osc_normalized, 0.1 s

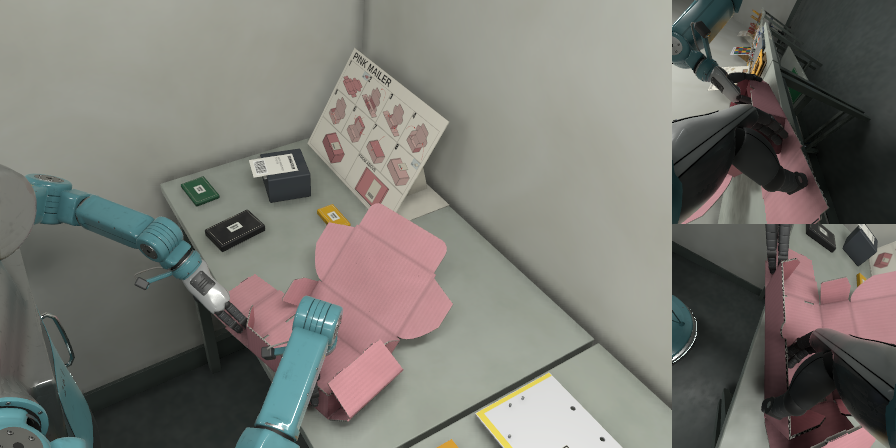R 520 -95 31, -13 -34 -93, 37 86 -37, 62, tips 13 9 124, 21 85 125, 4 86 125. L 450 145 21, 35 5 -93, -28 96 -6, 60, tips 16 -9 124, 21 -84 125, 5 -84 125. Base. Camera 224 -707 1037, 37 65 -66, 87 -49 0

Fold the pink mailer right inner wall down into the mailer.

[0.000, 0.000, 0.000, 0.000, 0.000, 0.000, -0.35, 0.000, 0.000, 0.000, 0.000, 0.000, 0.000, 0.000, 0.000, 0.000, 0.075, -0.049, 0.009, -0.017, 0.085, 0.028, -0.24, 0.000, 0.000, 0.000, 0.000, 0.000, 0.000, 0.000, 0.000, 0.000, 0.000, 0.000, 0.000]
